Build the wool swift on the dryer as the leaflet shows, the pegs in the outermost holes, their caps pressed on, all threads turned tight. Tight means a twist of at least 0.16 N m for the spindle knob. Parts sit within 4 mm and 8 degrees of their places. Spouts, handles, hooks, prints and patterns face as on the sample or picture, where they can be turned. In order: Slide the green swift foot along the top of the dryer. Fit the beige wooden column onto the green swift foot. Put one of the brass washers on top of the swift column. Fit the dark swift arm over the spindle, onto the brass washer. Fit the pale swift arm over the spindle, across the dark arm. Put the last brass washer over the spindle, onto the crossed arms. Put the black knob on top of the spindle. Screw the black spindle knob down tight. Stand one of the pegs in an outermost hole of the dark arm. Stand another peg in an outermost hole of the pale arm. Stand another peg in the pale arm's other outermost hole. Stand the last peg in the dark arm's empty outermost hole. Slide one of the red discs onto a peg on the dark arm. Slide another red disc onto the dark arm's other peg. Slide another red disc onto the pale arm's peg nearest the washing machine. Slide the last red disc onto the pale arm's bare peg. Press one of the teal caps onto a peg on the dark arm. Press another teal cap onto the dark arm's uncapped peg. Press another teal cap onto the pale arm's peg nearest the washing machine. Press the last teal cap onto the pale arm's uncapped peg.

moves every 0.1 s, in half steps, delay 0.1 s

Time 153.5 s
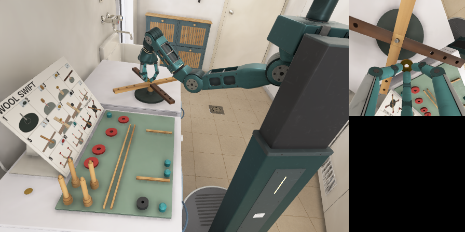C536 R477623493500600499541499409017t500481652i518511653m492505652e534601452

R516508570503504503500t500509496i488493494m510494494
R509508538t500508497i490494495m509495495
hold
hold
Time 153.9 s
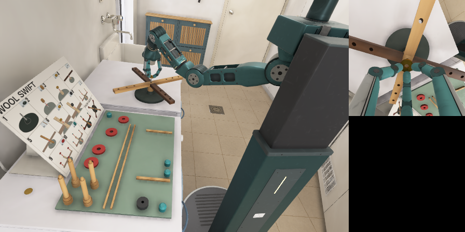C536 R480625506499600500539500408017t500481652i518511653m492505652e537599460

hold
hold
hold
R501504499
R502512496501500499500
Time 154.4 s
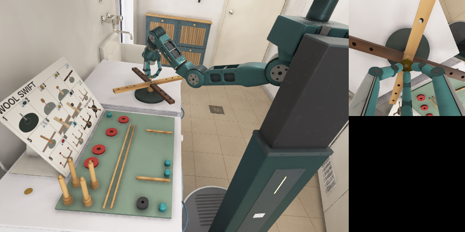C536 R480625505499600500539500408017t500481653i518511653m492505652e537599460

R502518496
R501522499
R500520500
R501518501
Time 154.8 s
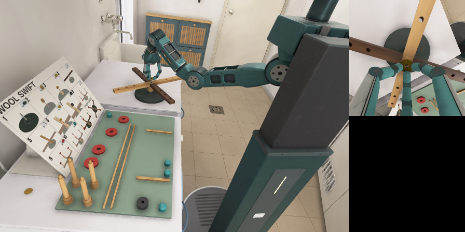C536 R480628505500600501539501408017t500481653i518511653m492505652e537601459

R500512503
R500508503
R499504499
R499502496
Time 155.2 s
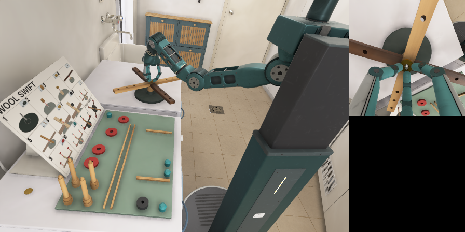C536 R480631505500600501539501408017t500481653i518511653m492505652e538602459

R502502496
R504500502
R501500501
R497500503
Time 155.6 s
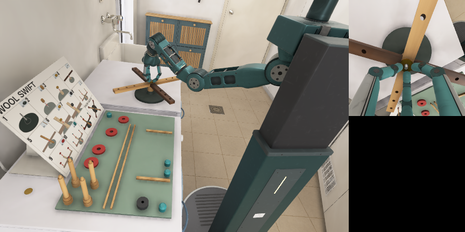C536 R480631505500600501539501408016t500480653i518510653m492505652e538603458

R500498500
R503498497
R503502497
R500504500
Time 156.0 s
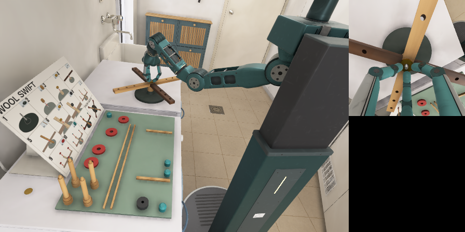C536 R480631505500600501539501408016t500480653i518510653m492505652e538603458

R500504500
R501504501
hold
hold
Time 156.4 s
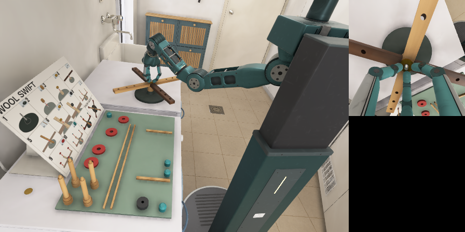C536 R480632505500600501539501408016t500480653i518510653m492505652e538603458

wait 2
R500500500
R500502500t500504497i494497497m502499497
Rt500497499i501501499m492505500
Rt500492500i506503500m485509501
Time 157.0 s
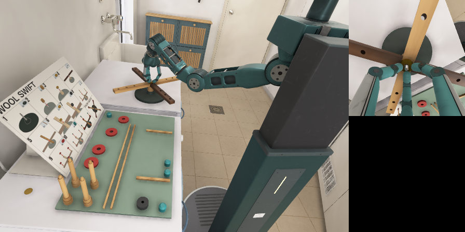C536 R480632505500600501539501408017t500480652i518510652m492505651e538603458

R500502500t500491501i507504501m484509502
Rt500494501
Rt500498500m495503500
R499496499t500499500i502501500
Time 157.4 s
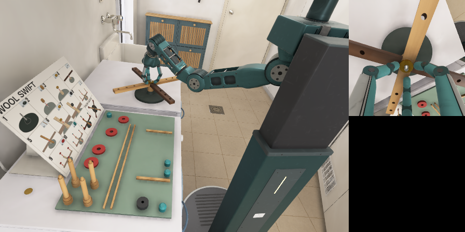C536 R480633505500600501539501408039t500472653i524514653m476514653e538604458

R495478491500498500500t500496500i504502500m496502500
R487460477499494499500
R471470445499484499500
R456492415500476500500
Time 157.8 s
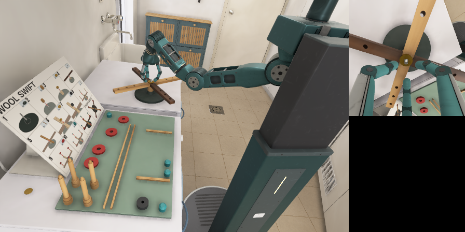C536 R478628502500600500541500409046t500468653i527516653m473516653e537601458

R451508398500474500500
R452508397500472500500
R457508395499472499500
R461508394497472500500
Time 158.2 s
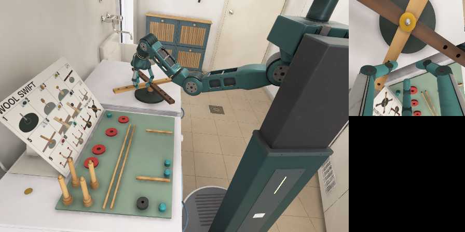C536 R468629482501600501558500419048t500468653i528516653m472516653e533603448

R464508391499472501500
R470508391500472500500
R475508389500472500500
R478508389500474500500
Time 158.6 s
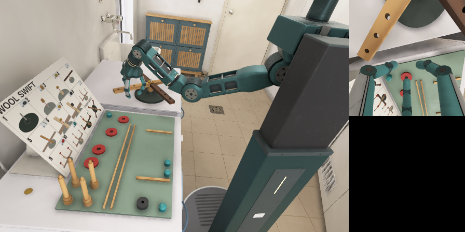C536 R461630459501600500573500432048t500468653i528516653m472516653e530604437

R484508389499474501500
R488508388497472500500
R494508388499472499500
R497506388500472500500
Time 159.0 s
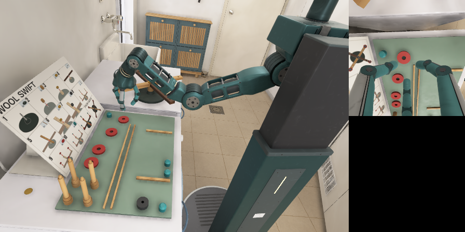C536 R458632436501600500585499447048t500468653i528516653m472516653e530607425

R501506387500472500500
R505508386500472500500
R509508387499472499500
R513508389497472500500
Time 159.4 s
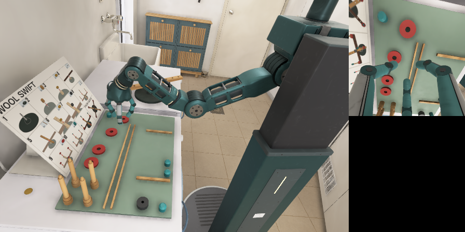C536 R458634413501600501594499465048t500468653i528516653m472516653e531608414

R519508389499472501500
R525508389500472500500
R529508391500472500500
R532508391500472500500
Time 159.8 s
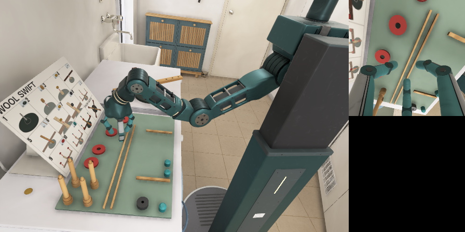C536 R462635390501600501599499485048t500468653i528516653m472516653e534610403

R536508392499472501500
R540506394497472500500
R546506397499472499500
R550506398500472500500
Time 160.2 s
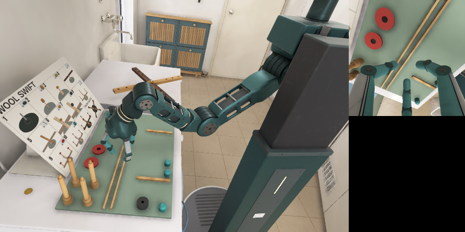C536 R470637368501600500600499505048t500468653i528516653m472516653e539612393

R554508400500472500500
R558508401500470500500
R561508404500470500500
R562506409499472501500
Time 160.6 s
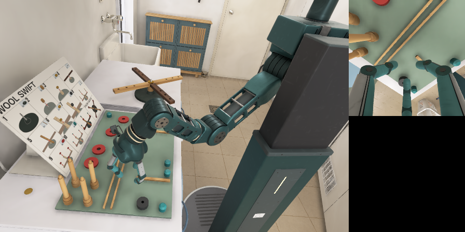C536 R481638347500600501597500525048t500468653i528516653m472516653e545614383

R556506425497478500500
R544504445499482499500
R525502471
R509500489500496500500
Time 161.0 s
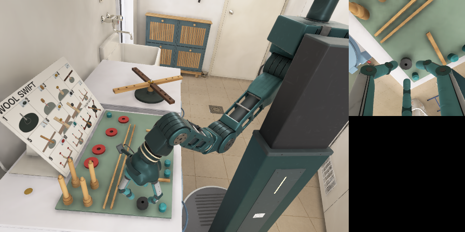C536 R491640333500600500592500540048t500468653i528516653m472516653e551616376

hold
hold
R497530503
R496558504t500504500i497498500m503498500
R497564503t500506500i495497500m505497500
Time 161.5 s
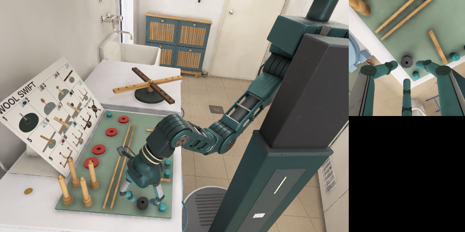C536 R491641333500600500592500540048t500468653i528516653m472516653e552616376

R499546501t500506500m505497500
R500526500t500506500i495497500m505497500
Rt500506500i495497500m505497500
R500500500t500501500i495497500m505497500
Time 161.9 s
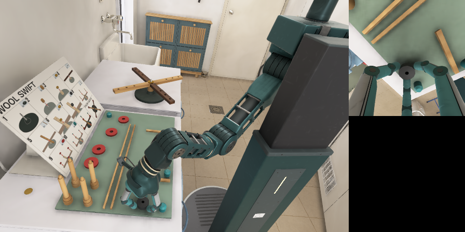C536 R491652333500600501592500540036t500474653i523513653m477513653e554620378

Rt500507497i491495496m509495496
Rt500520490i475486485m525486485
Rt500532481i463479471m537478471
Rt500534479i460477467m540477467
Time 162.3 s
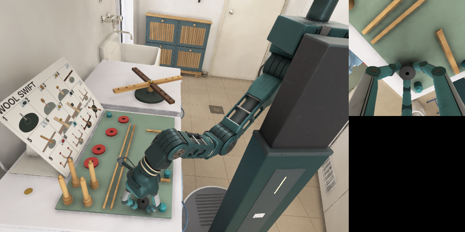C536 R491652333500600500592500540030t500477652i521512653m479512653e554620378

Rm539477468
Rt500532481m538478469
hold
R500490500t500531481
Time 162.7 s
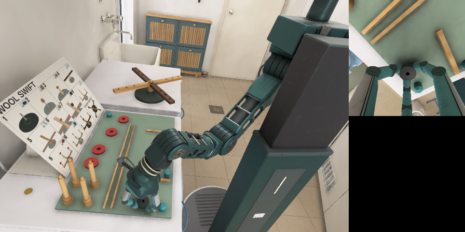C536 R491652333500600500592500540029t500479651i520512652m480511652e554620378

R499472501
R491452520499504501500
R477442552500512500500
R468442580500518500500
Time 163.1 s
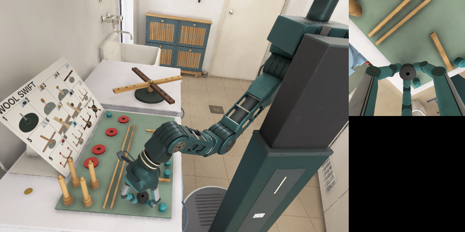C536 R490645336499600500592501538029t500479651i520512652m480511652e553619378

R465442591500520500500
R470442594500520500500
R476442597501520499500
R481446600501522499500
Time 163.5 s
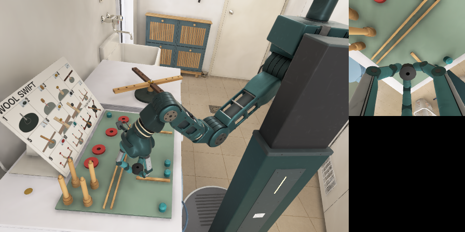C536 R483633354499600500597501525029t500479651i520512652m480511652e546617384

R485450601501522499500
R487458606500522500500
R487466609500524500500
R487478611501526499500
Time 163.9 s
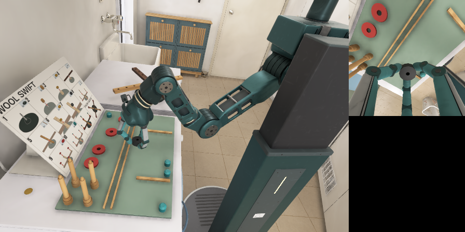C536 R480624375499600499600501509029t500479651i520512652m480511652e540615393

R487486611501526499500
R487494611501526499500
R488498613500526500500
R492500614500526500500
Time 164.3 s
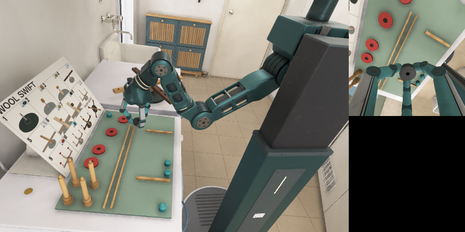C536 R478621398500600500600500491028t500479651i520512652m480511652e536614404

R498500615500526500500
R503500615501526499500t500531482i460477466m539479470
R509500615501528499500
R513500614503528500500
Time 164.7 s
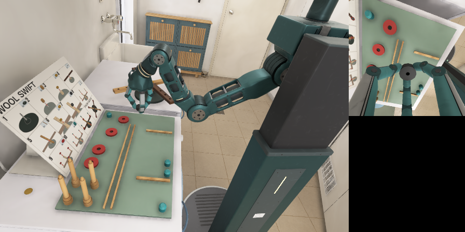C536 R477621422500600499596499472028t500479651i520512652m480511652e535615417

R518500612501528501500
R520500612500526500500m539479469
R520500612500526500500m539479469
R513500614501526499500m539479470
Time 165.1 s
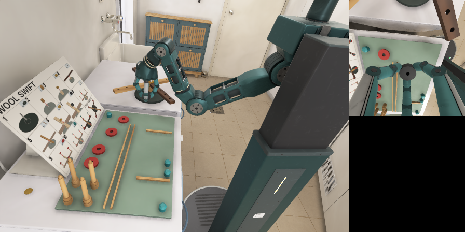C536 R481621445500600499589500454028t500478651i520512652m480511652e536616429

R502500613501526499500m539479470
R492500614501526499500m539479470
R485502613501524501500m539479470
R484504611501522501500m539479470
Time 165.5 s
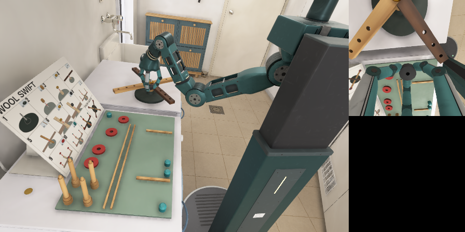C536 R481621469501600500579499438028t500478651i520512652m480511652e537613442

R488506613501520501500m539479470
R494508613501520501500m539479470
R499508613501520501500m539479470
R505508602501518501500m539479470
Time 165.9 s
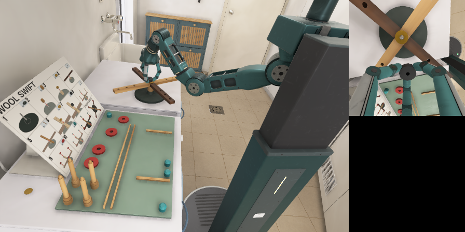C536 R479623492501600499569499428028t500478651i520512652m480511652e537606454

R510506584501516501500m539480470
R507504554501510501500m539480470
R502500526m539480470
Rm539480470
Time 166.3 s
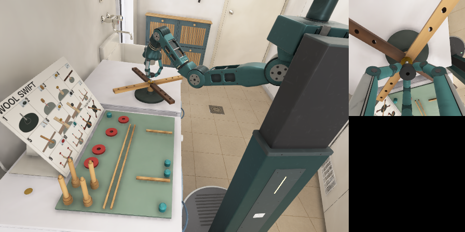C536 R481624507500600499562499421028t500478651i520512652m480511652e539600462

Rm539480470
R500500497m539480470
R501506499i460477465m539480469
R500514500501500499500m539480470
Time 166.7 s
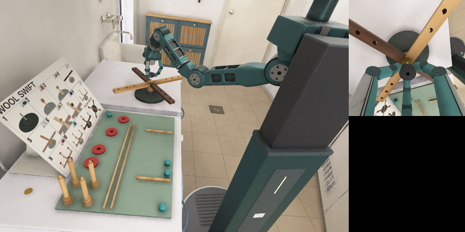C536 R481624507500600500562500421028t500478651i520512652m480511652e539600462

R499520499i460477466m539480470
R499520499m539480470
R499518499m539480470
R500516500m539480470
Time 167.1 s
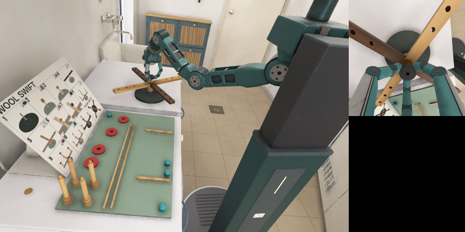C536 R481628507501600501562500421028t500478651i520512652m480511652e540602462

R500516500m539480470
Rm539480470
Rm539480470
Rm539480470
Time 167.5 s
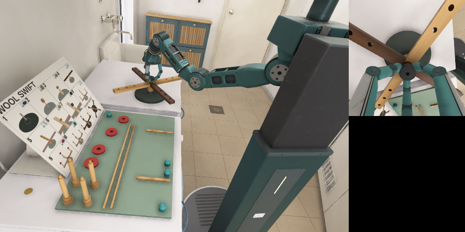C536 R481630507501600501562500421028t500478651i520512652m480511652e540603461

Rm539480470
R500502497500516500500m539480470
R500504497500544500500m539480470
R500504497500566500500m539480470
R500502497500574500500i460477466m539480470
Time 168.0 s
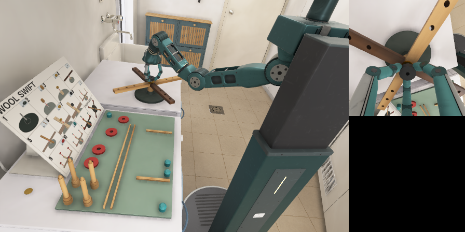C536 R481630507501600501551500414028t500478651i520512652m480511652e539602461

R500502497500568500500m539480470
R501504499500556500500m539481470
R501504499501552501500m539481470
R501504499500560500500m540481470
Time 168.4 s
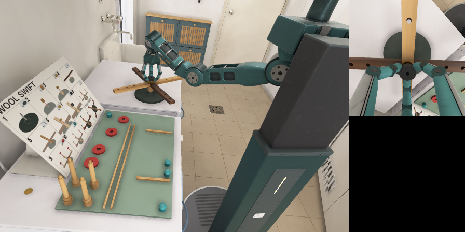C536 R481630507501600500507500400028t500478651i520512652m480511652e535597459

R500504497500566500500m540481470
R499504499500562500500t501531482m540481470
R499504499500556500500m539481470
R499502499500540500500m539481470
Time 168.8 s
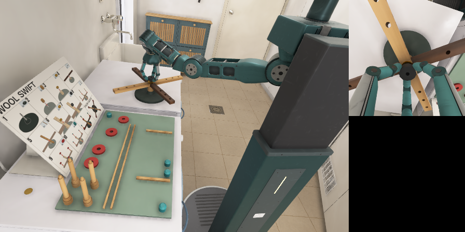C536 R481630507500600500466500406028t500478651i520512652m480511652e532586460

Rm539481470
Rm540481470
Rm539481470
Rt501529484i461478468m538481472
Rt500515493i479488488m521490489
